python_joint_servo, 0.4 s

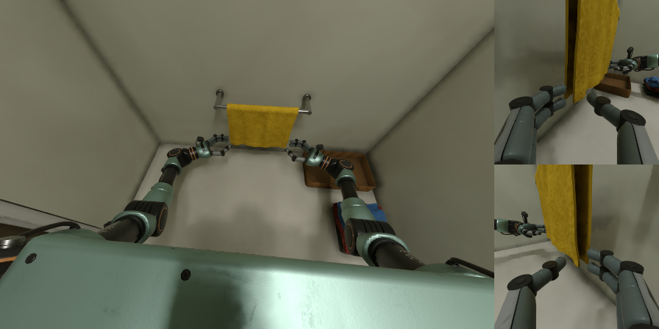R joints 23 13 49 105 -69 -17, 629 -156 182, 49 87 -5, 87 -50 0, 30, tips 0 -24 145, 12 23 147, -12 23 146. L joints 23 12 49 105 -68 -17, 631 147 181, 50 -86 -5, -86 -50 0, 30, tips 0 24 145, 12 -23 146, -12 -23 146. Torso joints 842. Base. Head 5 57. Camera 124 6 790, 54 5 -84, 9 -100 0
right.servo_j([0.407, 0.223, 0.854, 1.841, -1.205, -0.295])
right.gripper.move(0.030)
right.move_thumb(0.000, -0.024, 0.145)
right.move_index(0.012, 0.023, 0.147)
right.move_middle(-0.012, 0.023, 0.146)
left.servo_j([0.406, 0.204, 0.852, 1.840, -1.187, -0.305])
left.gripper.move(0.030)
left.move_thumb(0.000, 0.024, 0.145)
left.move_index(0.012, -0.023, 0.146)
left.move_middle(-0.012, -0.023, 0.146)
torso.move(0.842)
base.move(0.000, 0.000, 0.000)
head.move(0.087, 0.995)

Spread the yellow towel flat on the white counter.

right.servo_j([0.393, 0.191, 0.885, 1.813, -1.178, -0.282])
right.gripper.move(0.031)
right.move_index(0.012, 0.023, 0.146)
left.servo_j([0.392, 0.173, 0.884, 1.811, -1.160, -0.292])
left.move_index(0.012, -0.022, 0.146)
